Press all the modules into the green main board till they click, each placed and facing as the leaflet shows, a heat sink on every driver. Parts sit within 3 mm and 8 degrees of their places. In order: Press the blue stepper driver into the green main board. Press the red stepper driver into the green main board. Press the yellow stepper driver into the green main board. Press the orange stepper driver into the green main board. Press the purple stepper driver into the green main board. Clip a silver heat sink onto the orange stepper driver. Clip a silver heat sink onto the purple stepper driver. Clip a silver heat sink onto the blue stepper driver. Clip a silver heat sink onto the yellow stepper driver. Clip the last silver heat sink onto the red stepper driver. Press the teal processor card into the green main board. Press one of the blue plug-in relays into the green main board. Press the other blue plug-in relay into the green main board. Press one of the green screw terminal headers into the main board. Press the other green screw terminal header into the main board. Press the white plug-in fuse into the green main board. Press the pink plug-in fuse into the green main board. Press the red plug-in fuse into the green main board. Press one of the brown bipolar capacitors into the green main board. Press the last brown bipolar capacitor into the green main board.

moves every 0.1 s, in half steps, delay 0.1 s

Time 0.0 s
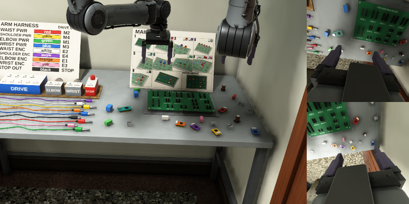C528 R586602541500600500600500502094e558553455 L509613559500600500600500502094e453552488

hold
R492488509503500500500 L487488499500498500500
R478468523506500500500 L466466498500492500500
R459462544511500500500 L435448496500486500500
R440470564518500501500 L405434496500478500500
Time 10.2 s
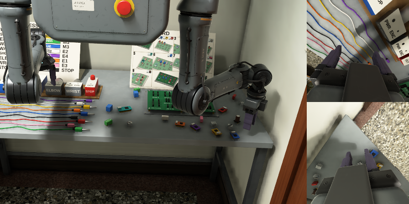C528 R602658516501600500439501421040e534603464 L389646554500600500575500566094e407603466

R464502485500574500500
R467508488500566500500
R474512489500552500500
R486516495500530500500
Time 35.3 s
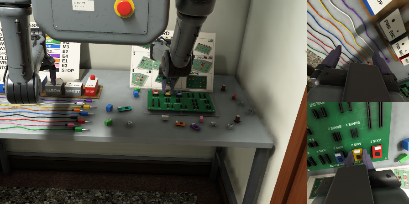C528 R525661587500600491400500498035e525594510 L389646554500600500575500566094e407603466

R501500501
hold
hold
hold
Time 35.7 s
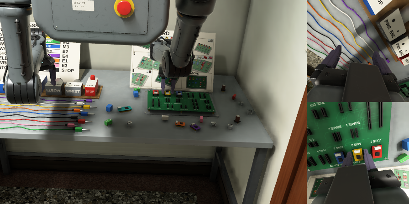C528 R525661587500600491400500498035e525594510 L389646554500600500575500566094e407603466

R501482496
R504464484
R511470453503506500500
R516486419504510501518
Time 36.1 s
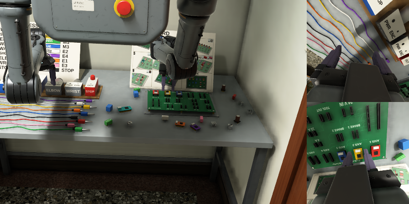C528 R525656585500600492400500499035e530595509 L389646554500600500575500566094e407603466

R518496393503510500500e571530399
R521500385503512500500e568524388
R522502383504514501500e556514380
R524502382504514501500e546504379
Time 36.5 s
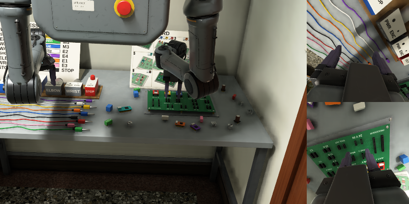C528 R530655561500600495400500508050e545601488 L389646554500600500575500566094e408603466

R524500382504514498500e541494382
R522502386504512498500e521488379
R520514400503510500500e490488389
R515524420503510500500e459492409
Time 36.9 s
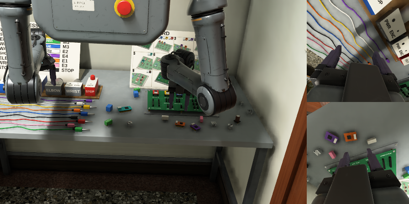C528 R535655536500600499402500517053e553600461 L389646554500600500575500566094e408603466

R509530456501506499500e443498446
R502532486
R500520500
hold
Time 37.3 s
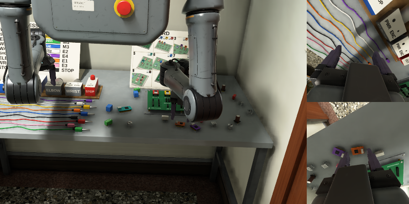C528 R536662528500600500402499521053e541599448 L389646554500600500575500566094e407603466

hold
hold
R501514499
R501524499
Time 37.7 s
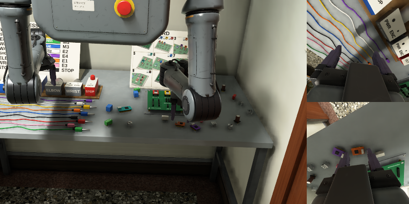C528 R537662528500600500402500521053e540600448 L389646554500600500575500566094e407603466

R497524497
R499518499500500500478
R503510500
R503504500
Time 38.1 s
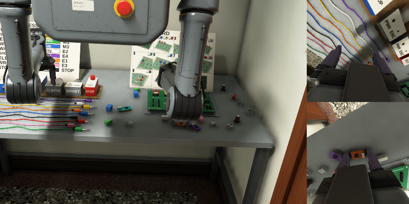C528 R536667527500600500402500521053e528600448 L389646554500600500575500566094e407603466

R500502500
hold
hold
hold
hold
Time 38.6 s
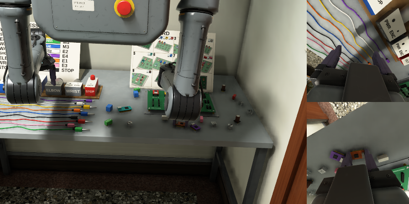C528 R537667527500600500402500521039e527600448 L389646554500600500575500566094e407603466

R500490503500498500500
R502478507500494500500
R512464522500482500500
R522456540500466500500
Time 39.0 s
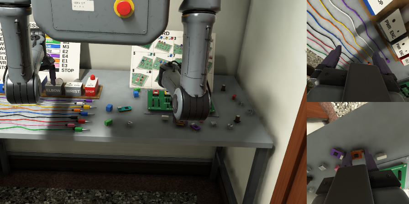C528 R537664528500600500401500517039e533600448 L389646554500600500575500566094e407603466

R533462564499448501500
R538472582499432501500
R541486594501422501500
R548496598501418501500
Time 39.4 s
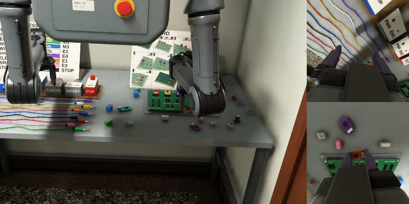C528 R545657544500600500404500473039e545601459 L389646554500600500575500566094e407603466

R548500598500418500500
R548498598501418499500
R549498599503418500500
R548500598503418500500
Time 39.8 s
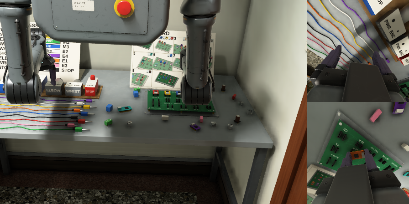C528 R555656565500600499439499421039e540603478 L389646554500600500575500566094e407603466

R543502591501422499500
R539504581501432499500
R531508563501448501500
R521512542501466501500
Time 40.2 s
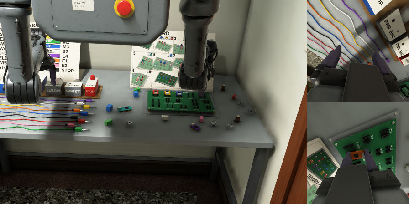C528 R565657585500600499490499401039e539599497 L389646554500600500575500566094e407603466

R509512520501482499500
R503510506
hold
hold
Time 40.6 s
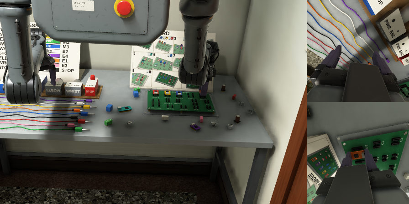C528 R567659588500600500502500400039e540597503 L389646554500600500575500566094e407603466

hold
R503504500
R503508500501500501500
R503510500
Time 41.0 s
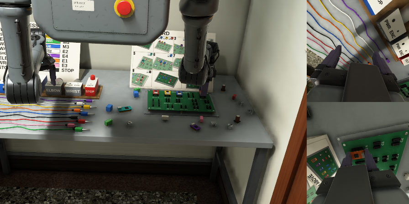C528 R567660589500600500502500400039e540597503 L389646554500600500575500566094e407603466

R500512500
hold
hold
hold
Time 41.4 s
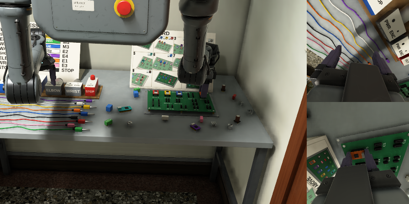C528 R567662589499600501502501400039e539597503 L389646554500600500575500566094e407603466

R499510499
R500520497
R498520496
R500518497
R500508497
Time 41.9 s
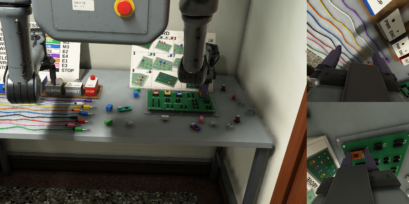C528 R567662589499600500502500400039e539597504 L389646554500600500575500566094e407603466

R500500500
R500496500
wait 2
R500498500500500500510
R500498500500500500509
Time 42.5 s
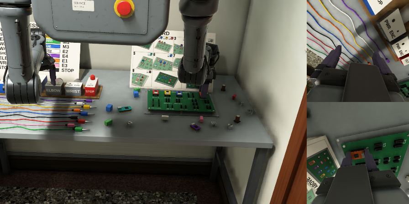C528 R567662589500600500502500400039e539597504 L389646554500600500575500566094e407603466

hold
hold
hold
R500502500
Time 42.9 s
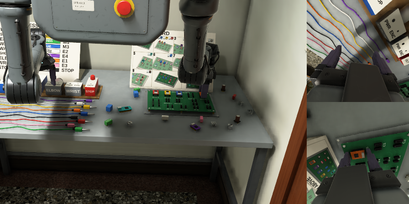C528 R567662589500600500502500400048e539597504 L389646554500600500575500566094e407603466

hold
hold
hold
R500480500
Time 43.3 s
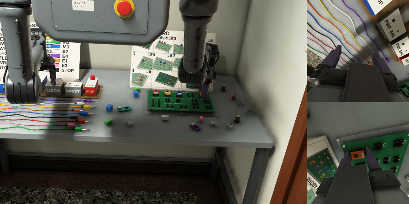C528 R567662589500600500502500400048e539597504 L389646554500600500575500566094e407603466

R498462496
R497466477500508500500
R490482452499520499492
R481494418500532497500
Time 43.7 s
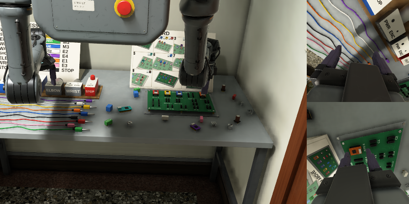C528 R566656585500600501497501400048e540598501 L389646554500600500575500566094e407603466

R476498392498544496500
R471502376498548496500
R473502375498550496500
R473502375496550496500e518498382
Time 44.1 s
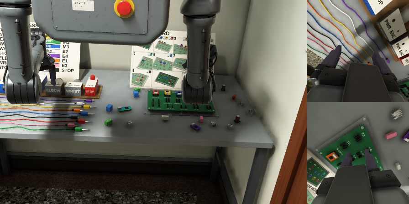C528 R561655561503600500465501406040e541603479 L389646554500600500575500566094e408603466

R474502376496550496500
R474502376496550496500
R471502382494548497500
R478512407496538499500
